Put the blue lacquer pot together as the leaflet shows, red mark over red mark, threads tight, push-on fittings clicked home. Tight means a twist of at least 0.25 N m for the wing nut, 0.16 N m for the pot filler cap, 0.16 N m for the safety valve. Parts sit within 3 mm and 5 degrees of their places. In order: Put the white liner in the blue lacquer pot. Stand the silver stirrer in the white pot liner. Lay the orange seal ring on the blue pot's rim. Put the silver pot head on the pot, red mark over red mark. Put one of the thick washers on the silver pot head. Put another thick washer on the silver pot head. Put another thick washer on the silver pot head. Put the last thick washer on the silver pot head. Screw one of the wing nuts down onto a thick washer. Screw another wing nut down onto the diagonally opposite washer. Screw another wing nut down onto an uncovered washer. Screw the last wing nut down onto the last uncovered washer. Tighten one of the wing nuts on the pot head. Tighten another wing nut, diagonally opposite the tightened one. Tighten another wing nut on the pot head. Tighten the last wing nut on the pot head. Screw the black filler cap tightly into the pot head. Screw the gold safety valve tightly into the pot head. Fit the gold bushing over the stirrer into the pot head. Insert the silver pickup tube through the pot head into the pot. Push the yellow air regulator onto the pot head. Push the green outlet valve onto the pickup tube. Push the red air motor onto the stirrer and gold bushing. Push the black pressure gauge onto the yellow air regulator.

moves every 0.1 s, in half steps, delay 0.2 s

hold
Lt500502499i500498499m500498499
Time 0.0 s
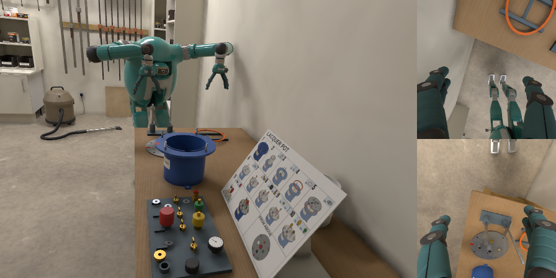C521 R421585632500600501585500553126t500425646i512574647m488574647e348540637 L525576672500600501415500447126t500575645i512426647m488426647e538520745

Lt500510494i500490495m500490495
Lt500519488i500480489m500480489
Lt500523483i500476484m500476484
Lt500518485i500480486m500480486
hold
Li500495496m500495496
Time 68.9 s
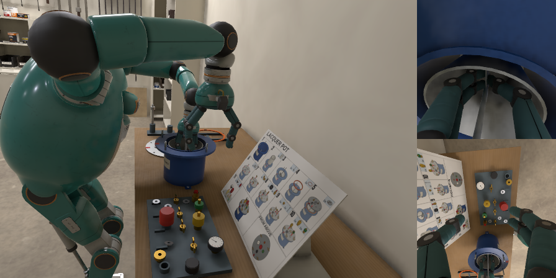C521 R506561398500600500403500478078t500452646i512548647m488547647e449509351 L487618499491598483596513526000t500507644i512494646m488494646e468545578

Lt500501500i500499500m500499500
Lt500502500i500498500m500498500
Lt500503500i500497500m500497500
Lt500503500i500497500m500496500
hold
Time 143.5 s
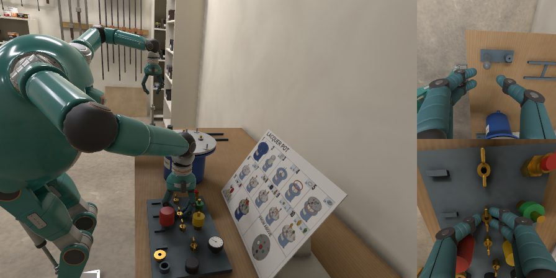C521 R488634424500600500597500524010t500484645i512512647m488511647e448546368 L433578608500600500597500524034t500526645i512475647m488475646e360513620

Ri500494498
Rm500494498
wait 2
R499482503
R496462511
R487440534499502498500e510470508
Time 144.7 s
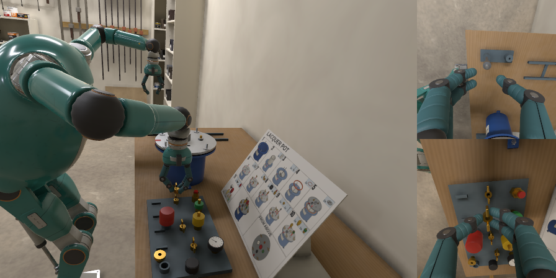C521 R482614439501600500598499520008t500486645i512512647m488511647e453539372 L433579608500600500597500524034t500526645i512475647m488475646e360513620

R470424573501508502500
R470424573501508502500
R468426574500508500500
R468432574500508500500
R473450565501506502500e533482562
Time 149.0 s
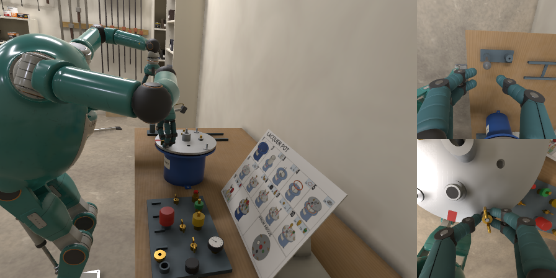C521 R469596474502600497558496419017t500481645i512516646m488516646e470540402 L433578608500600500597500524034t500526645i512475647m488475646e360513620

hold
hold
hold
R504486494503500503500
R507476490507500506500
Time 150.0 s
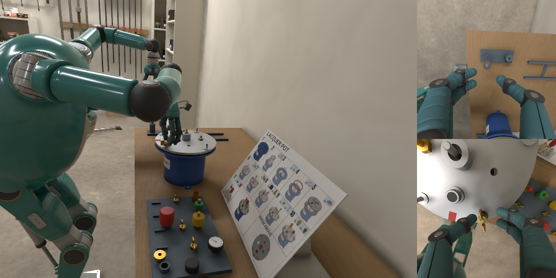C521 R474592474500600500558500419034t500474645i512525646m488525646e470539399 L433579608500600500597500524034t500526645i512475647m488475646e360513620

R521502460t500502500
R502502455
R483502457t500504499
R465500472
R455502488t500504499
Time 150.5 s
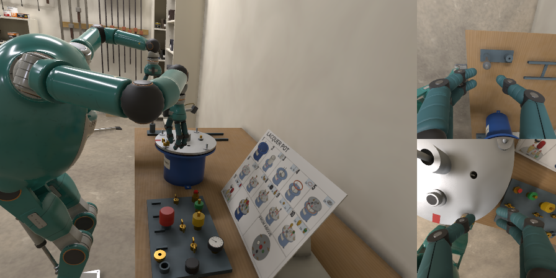C521 R477592465500600500558500418035t500472646i512525646m488525646e466538391 L433579608500600500597500524034t500526645i512475647m488475646e360513620

R458502508t500502500
R465502525t500500501
R480500538t500498501
R495500542t500495501
R513500538
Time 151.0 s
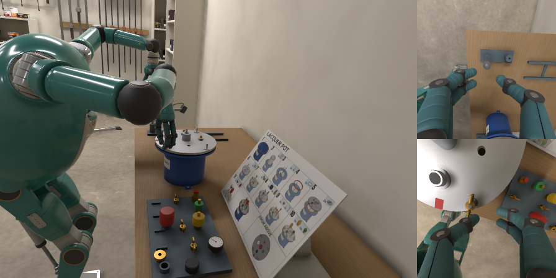C521 R468592467500600500558500419029t500479644i512525646m488525646e467538393 L433578608500600500597500524034t500526645i512475647m488475646e360513620

R528500531t500493502
R540500519t500494502
R545500502t500495501
R540500482
R531500466t500501499
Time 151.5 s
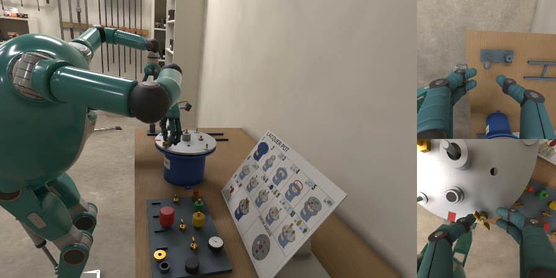C521 R475593473500600500558500419037t500470647i512525646m488525646e470539399 L433578608500600500597500524034t500526645i512475647m488475646e360513620

R512500459t500504499
R495500456t500506499
R476502462t500507499e483486462
R461502476t500507499
R454502497t500505499
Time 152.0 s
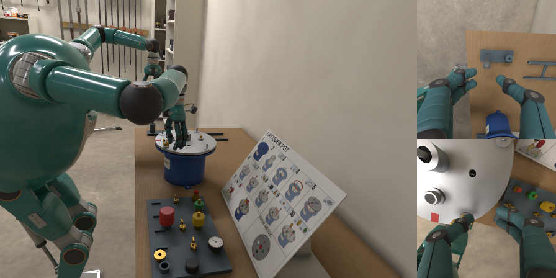C521 R477593464500600500558500418036t500471646i512525646m488525646e466537390 L433579608500600500597500524034t500526645i512475647m488475646e360513620

R458502515
R469502529
R485500540t500498501
R503500540t500496501
R519500537t500494502
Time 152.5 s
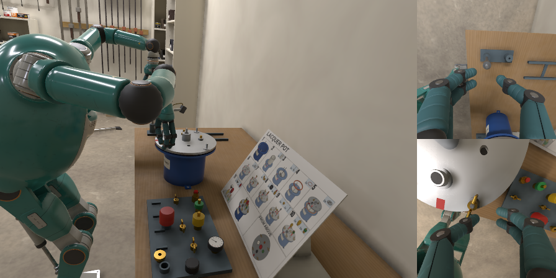C521 R468593468500600500558500418028t500479644i512525646m488525646e467538394 L433578608500600500597500524034t500526645i512475647m488475646e360513620

R534500526t500493502
R543500511
R543500493t500497500
R538500476
R523500463
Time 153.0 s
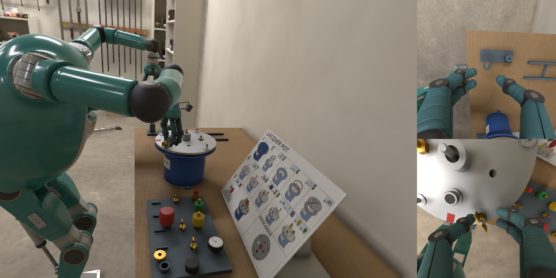C521 R476593473500600500558500419037t500470646i512525646m488525646e469539399 L433578608500600500597500524034t500526645i512475647m488475646e360513620

R506502455t500504499
R487502457t500506499
R469500466t500507499
R458502484t500506499
R455502503t500504499
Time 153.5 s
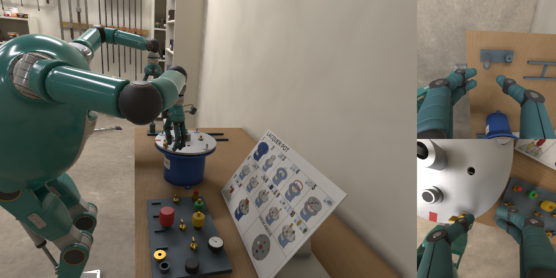C521 R476593464500600500558500418035t500473646i512525646m488525646e465538389 L433579608500600500597500524034t500526645i512475647m488475646e360513620

R464502523t500501500
R474500534
R487500534t500496501
R498502529t500495501
Rt500493502
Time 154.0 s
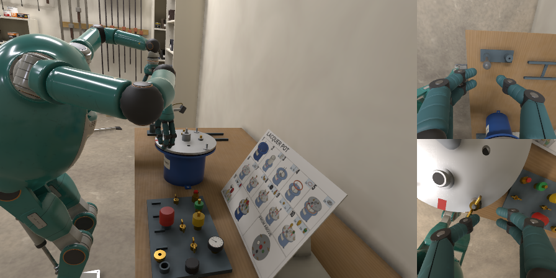C521 R468593469500600500558500419028t500479644i512525646m488525646e468539394 L433578608500600500597500524034t500526645i512475647m488475646e360513620

R503500507t500493502
hold
Rt500495501
hold
hold
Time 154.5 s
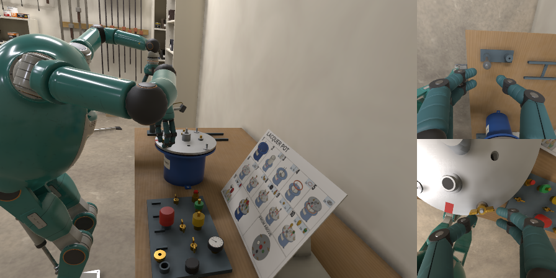C521 R468593471500600500558500419034t500474646i512525646m488525646e468540396 L433578608500600500597500524034t500526645i512475647m488475646e360513620

Rt500498500
R500488500
R501462497t500499500
R506452489500510500500
R515464471500532500500t500502499e488470475
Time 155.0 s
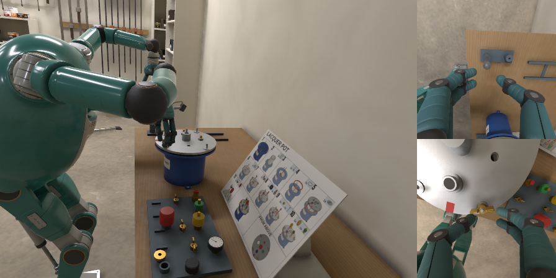C521 R468590471500600500558500419036t500471646i512525646m488525646e469538396 L433578608500600500597500524034t500526645i512475647m488475646e360513620

R524486461500556500500t500506499i500496500m500495500e483478462
R528510454501578502500
R527526453501592502500t500505500i500496500m500495500
R527536453500598500500t500504500i500496500m500496500
R526542455500598500500t500502500i500499500m500500501
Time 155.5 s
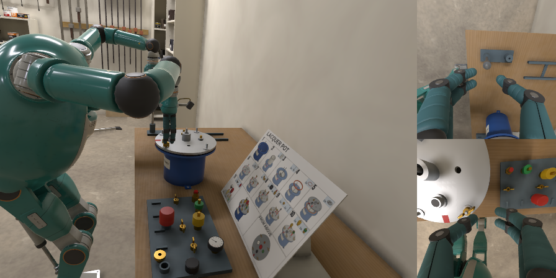C521 R474588461500600500505500400027t500477645i512522646m488521646e464534387 L433578608500600500597500524034t500526645i512475647m488475646e360513620

R526548455500598500500t500507498i500495499m500494499
R525558458500600500500t500502500i500498500m500499500
R525568458502600499500t500506498i500495499m500494498e479516472
R523578459502590499500t500499501i500500501m500501500
R521586464499572498500
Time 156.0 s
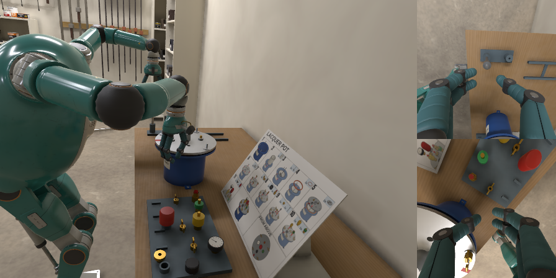C521 R481602449499600500422500437018t500482644i512517646m488517646e458538378 L433578608500600500597500524034t500526645i512475647m488475646e360513620

R516586473500550500500
R510572484500528500500
R506552493
R501524497
hold
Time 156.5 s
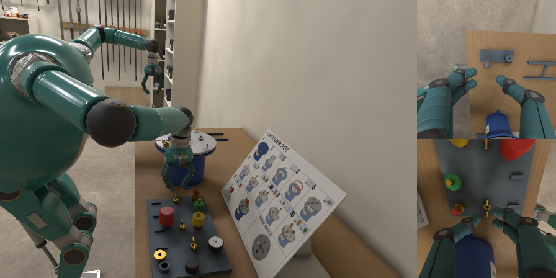C521 R485622442499600500404499474019t500481645i512518647m488518646e455547376 L433578608500600500597500524034t500526645i512475647m488475646e360513620

hold
hold
R499514503500504500500
R497530503499508498500
R496540502
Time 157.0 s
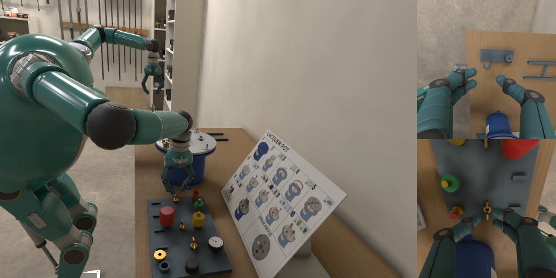C521 R484624442500600500403500474019t500481645i512518647m488518646e455548376 L433578608500600500597500524034t500526645i512475647m488475646e360513620

R497540499500502500500
R498534501
R500524500
R500512500
hold
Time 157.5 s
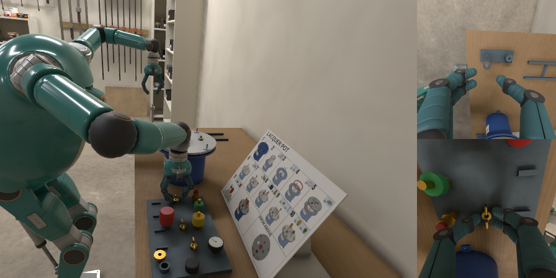C521 R484633443500600500403500477019t500481645i512518647m488518646e455553377 L433578608500600500597500524034t500526645i512475647m488475646e360513620

hold
Rt500503500i500496500m500497500
Rt500504500i500495500m500496500
Rt500504500i500495500m500496500
Rt500504500i500495500m500496500
Rt500499500i500499500m500496500
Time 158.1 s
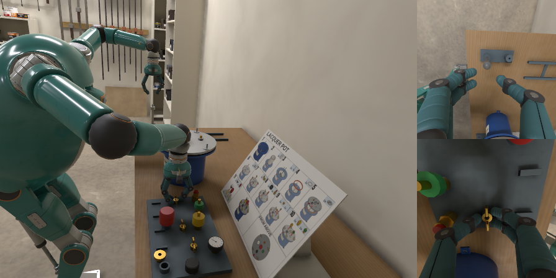C521 R484634443500600500403500477013t500484645i512514647m488515646e455553377 L433578608500600500597500524034t500526645i512475647m488475646e360513620

Rt500499500m500496500
Rm500495500
Rm500495500
Rt500503499i500497499m500499500
Rt500506498i500495498m500498498
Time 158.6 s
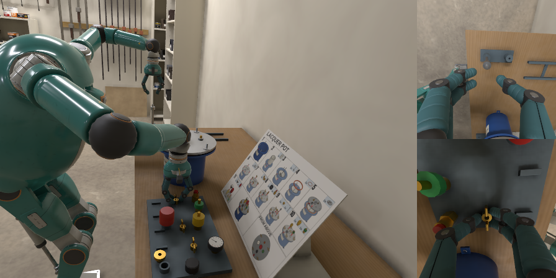C521 R484634443500600500403500477011t500483646i512513647m488510647e455553377 L433578608500600500597500524034t500526645i512475647m488475646e360513620

Rt500505499i500496499m500499499
Rt500504499i500496499m500498499
Rt500504499i500495499m500497499
Rt500505498i500494498m500496498
Rt500506498
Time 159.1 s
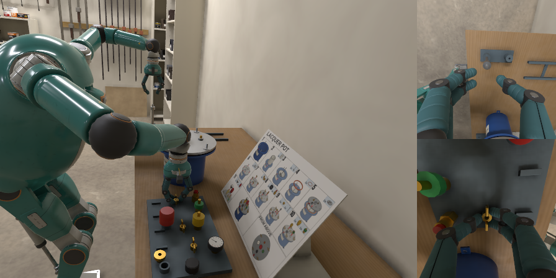C521 R484634443500600500403500477009t500485645i512512647m488510646e455553377 L433578608500600500597500524034t500526645i512475647m488475646e360513620

R500498500m500496499
R500482500m500497499
R501458502
R501430506e504460494
R501408513e507448497
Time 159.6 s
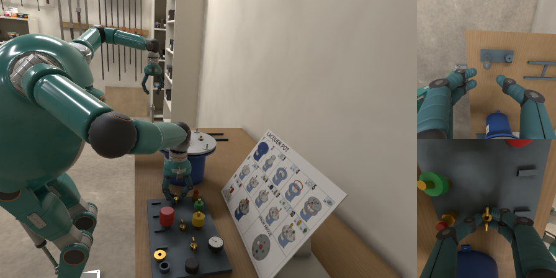C521 R484630443500600500403500477008t500485645i512512647m488509646e455551377 L433578608500600500597500524034t500526645i512475647m488475646e360513620

R503398521500502500500e511454506
R505400531e516464517
R507406545501504502500t500506498i500494498
R509410558501506502500t500507497i500493497m500496498
R512422569500508500500t500508497i500492497
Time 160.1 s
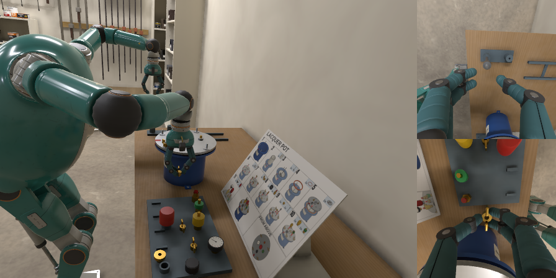C521 R485603450500600500402501479008t500485645i512512647m488509646e459540380 L433578608500600500597500524034t500526645i512475647m488475646e360513620

R514430579500512500500
R516442587500514500500t500507497i500493497m500497499
R516450594500516500500t500506498i500494498
R516460598500518500500m500498500
R517470600500518500500
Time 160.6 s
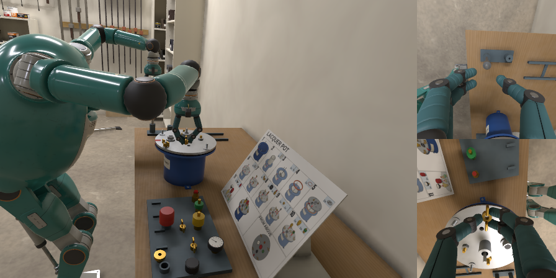C521 R489585472500600500401500490008t500485645i512512647m488509646e470536400 L433578608500600500597500524034t500526645i512475647m488475646e360513620

R518478602500518500500m500497499
R519484604502518499500
R517492604502520499500
R517500604500520500500i500493497
R520508605500518500500t500507497i500492497m500496498
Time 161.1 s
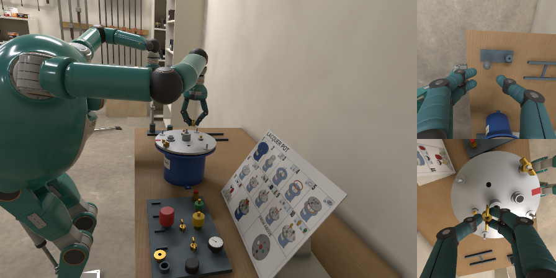C521 R494580500499600500400499508008t500485645i512512647m488509646e475533429 L433578608500600500597500524034t500526645i512475647m488475646e360513620

R517516600501516497500t500508497i500491497m500495498
R515524581501512497500
R512526556502508499500
R506518528502504499500
R502506508t500507498i500493497m500497499
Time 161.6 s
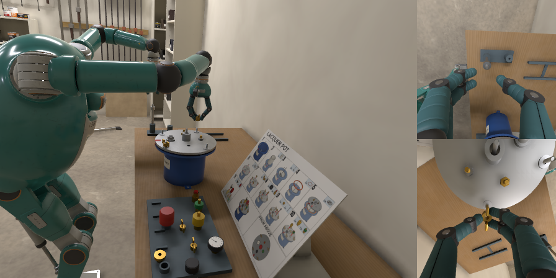C521 R498585523499600499402499521007t500486645i512512647m488509646e470533455 L433579608500600500597500524034t500526645i512475647m488475646e360513620

Rt500505498i500494497m500498499
hold
Rt500506498
R499506494
R497512488499500498500
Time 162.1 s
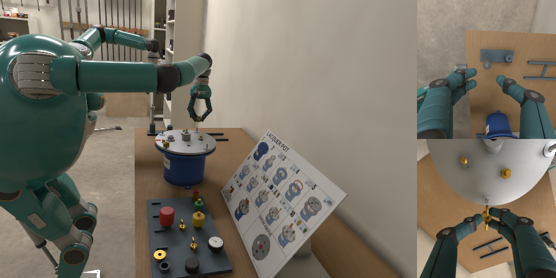C521 R498585525500600500402500521008t500485645i512512647m488509646e470534456 L433578608500600500597500524034t500526645i512475647m488475646e360513620

R496520482498500496500
R495522480
R495520485499500498500
R498516492
R499512498
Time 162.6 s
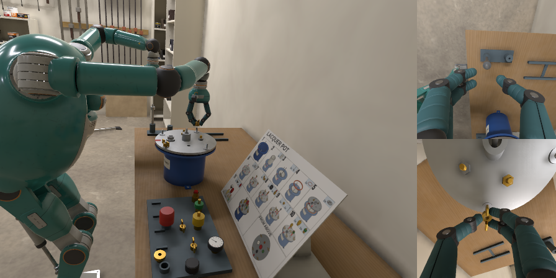C521 R497590520502600499402502522008t500485645i512512647m488509646e472537450 L433578608500600500597500524034t500526645i512475647m488475646e360513620

R500510500
hold
R500502500
hold
hold
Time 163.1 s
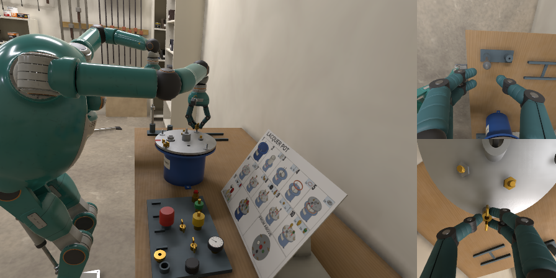C521 R497592520502600499402502521008t500485645i512512647m488509646e472538450 L433578608500600500597500524034t500526645i512475647m488475646e360513620

R500506500
R500512500
R500514500
R501512502500504500500
R500506500500520500500
R500502500502542499500
R502502499502564499500t500507497i500492498
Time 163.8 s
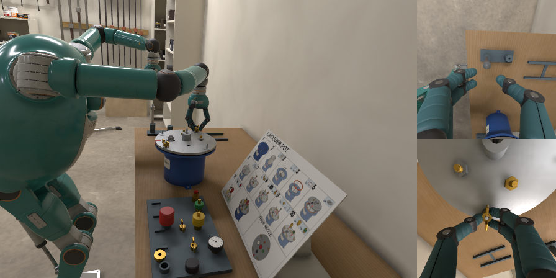C521 R497595520502600499403502524008t500485645i512512646m488509646e472539450 L433578608500600500597500524034t500526645i512475647m488475646e360513620

R502502499500582500500i500493498m500497500
R502502499500590500500
R502502499500588500500t500508497i500492497m500496499
R501504497500574500500t500509496m500495498
R499504498500556500500t500507498i500494498m500497499
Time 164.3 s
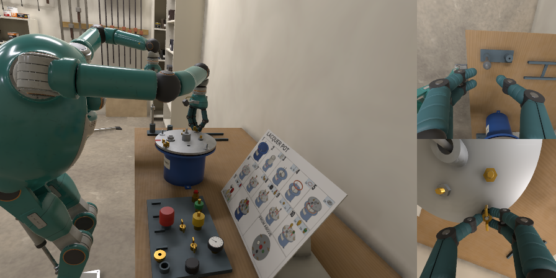C521 R497595520501600498440503580008t500485645i512512647m488509647e471540451 L433578608500600500597500524034t500526645i512475647m488475646e360513620

R500502500500530500500t500502499i500498499m500499500
R500502500500510500500t500499500i500501500m500501500
Rt500498500i500502500m500503500
Rt500497500i500504500m500504500
Rt500496500i500505500m500505500
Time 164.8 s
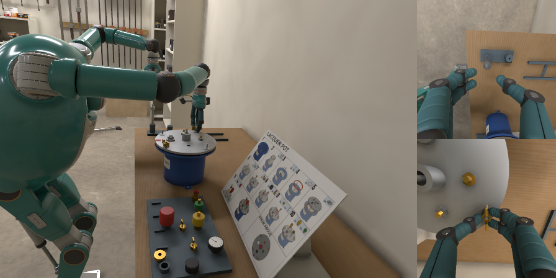C521 R497595520500600497470503595010t500484646i512512646m488510647e471540451 L433579608500600500597500524034t500526645i512475647m488475646e360513620

Rt500489500i500512500m500514500
Rt500492500i500510500
Rt500495500
Rm500504500
hold
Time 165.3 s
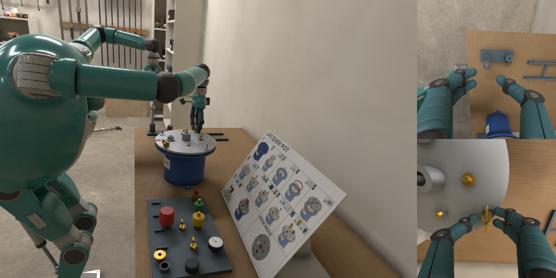C521 R497595520500600497469503595032t500474646i512523646m488523646e471540451 L433578608500600500597500524034t500526645i512475647m488475646e360513620

hold
R497488503503500501500
R494478507505500502500
R485484505504500500500
R473496504
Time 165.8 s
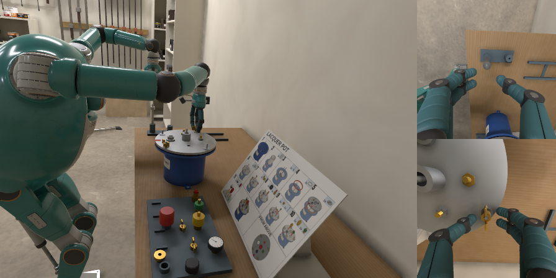C521 R497593521500600499470501595034t500474646i512525646m488525647e471539451 L433578608500600500597500524034t500526645i512475647m488475646e360513620

R467500510
R469500523
R479502536
R494502545
R511500543t500503499
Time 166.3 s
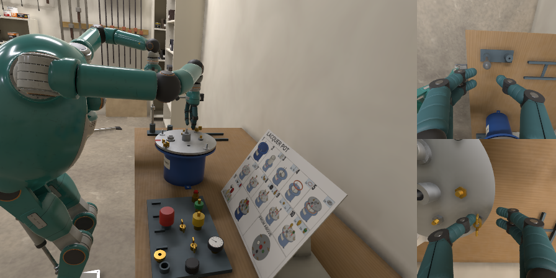C521 R490592525500600500470500595036t500471646i512525646m488525647e471540453 L433578608500600500597500524034t500526645i512475647m488475646e360513620

R529500535t500504499
R541500517t500505499
R544500495
R538502476
R525502464
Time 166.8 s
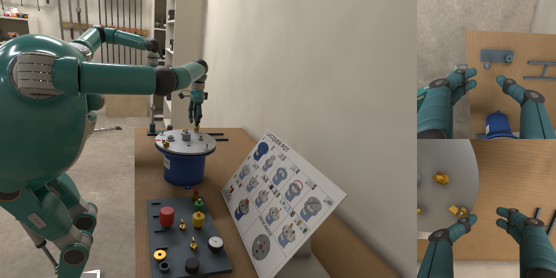C521 R497592531500600500470500595031t500476645i512525646m488525647e467538463 L433578608500600500597500524034t500526645i512475647m488475646e360513620

R508502459t500497500
R492502458t500496501
R475502465t500494501
R463502477t500493502
R456502496t500493502
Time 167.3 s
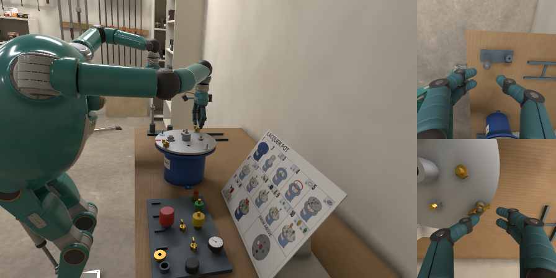C521 R498592522501600500469500595030t500478644i512525646m488525647e471539452 L433579608500600500597500524034t500526645i512475647m488475646e360513620

R456502515
R468502532
R483502541
R502500543t500503499
R520500539t500505499
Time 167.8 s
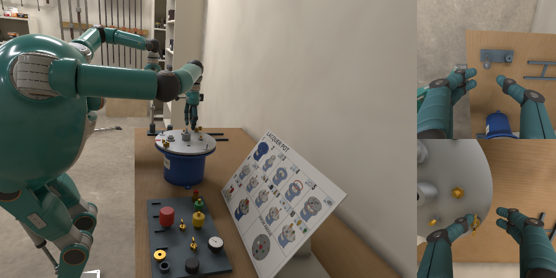C521 R490593526500600500470500595040t500468647i512525646m488525647e470539455 L433578608500600500597500524034t500526645i512475647m488475646e360513620

R536500525t500507498
R545500506t500507498
R544500485t500505499
R533500472
R517502461
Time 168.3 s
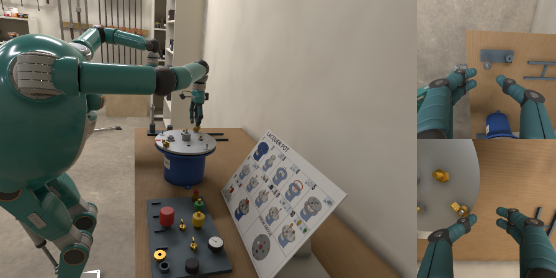C521 R498593531500600500470500595031t500477644i512525646m488525647e467538463 L433578608500600500597500524034t500526645i512475647m488475646e360513620

R500502456t500497501
R484502461t500495502
R469502470t500493502
R459502488t500493502
R456502505t500494501
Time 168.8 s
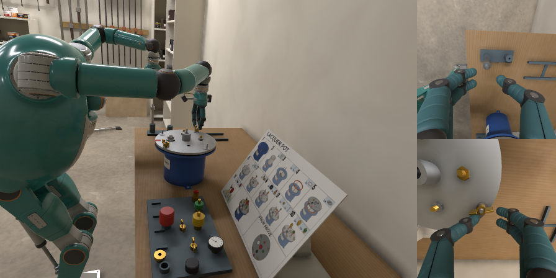C521 R497593521501600500470500595031t500477645i512525646m488525647e471539451 L433579608500600500597500524034t500526645i512475647m488475646e360513620

R462500524
R474500538
R493500543t500502500
R511500543t500505499
R528500533t500506499
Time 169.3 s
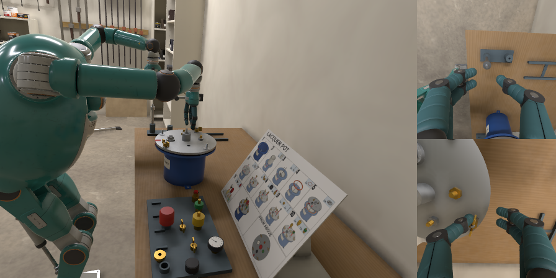C521 R490593527500600500470500595040t500468647i512525646m488525647e470539456 L433578608500600500597500524034t500526645i512475647m488475646e360513620

R541500518t500507499
R545500497t500506499
R540502477
R527502463
R511502457
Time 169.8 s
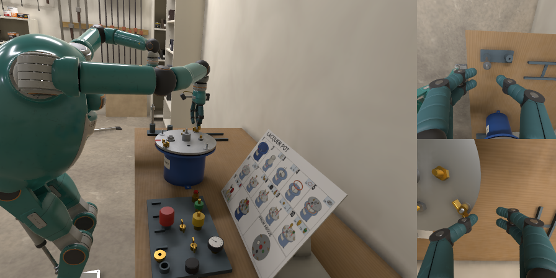C521 R499593530500600500470500595030t500478645i512525646m488525647e467538462 L433578608500600500597500524034t500526645i512475647m488475646e360513620

R498502461t500496501
R489502472t500495501
R491500484t500494501
R495500494t500494501
Rt500494501
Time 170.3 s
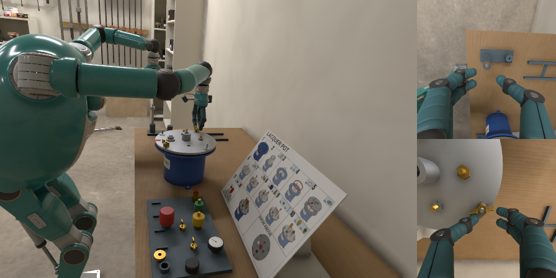C521 R499593522500600500470500595031t500477645i512525646m488525647e471539453 L433579608500600500597500524034t500526645i512475647m488475646e360513620

hold
hold
R498476496
R499452489
R500444461500496500500
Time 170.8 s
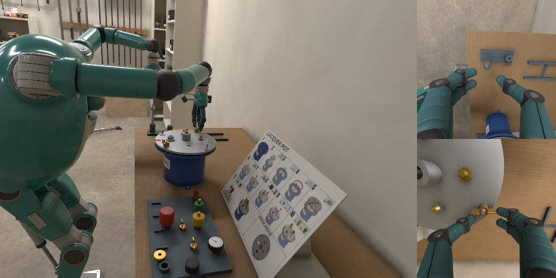C521 R499592521500600500469500595036t500472646i512525646m488525647e471538452 L433579608500600500597500524034t500526645i512475647m488475646e360513620

R501454429500490500500t500502500
R503474406500478500500
R504490399500468500500
R502504398498460501500t500501500
R502512398498456501500
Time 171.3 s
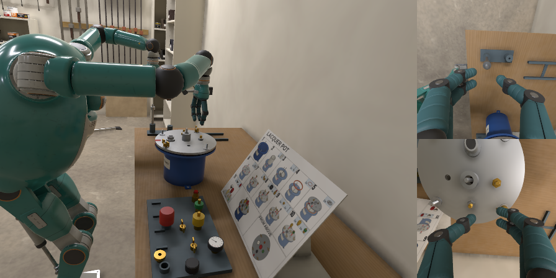C521 R499582502501600500455500589035t500473646i512525646m488525647e475534432 L433578608500600500597500524034t500526645i512475647m488475646e360513620

R502516398498454501500
R502518398498452501500
R503522400499452503500
R503526400499450503500
R503526400498450501500
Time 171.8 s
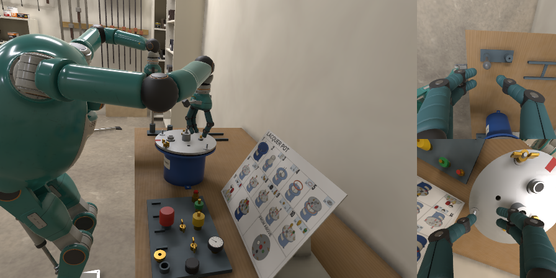C521 R499586475500600500421500562034t500473646i512525646m488525647e472536406 L433578608500600500597500524034t500526645i512475647m488475646e360513620

R503528402499450498500
R502530403500448500500
R502532403498448501500
R503532402498448501500
R504534403500448500500
